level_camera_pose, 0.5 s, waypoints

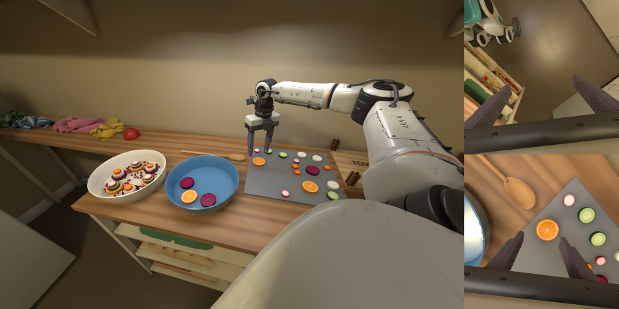R 116 406 552, -1 100 -1, 91 1 41, 74. L -487 110 -221, 0 100 0, -73 0 -68, 128. Base. Head -43 38. Camera 1345, 0 61 79, 100 0 0
R529602388499600499591501541074 L378527195500600500427500432128 B500500500 E500500

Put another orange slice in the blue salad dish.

R532602391500600500591500541074
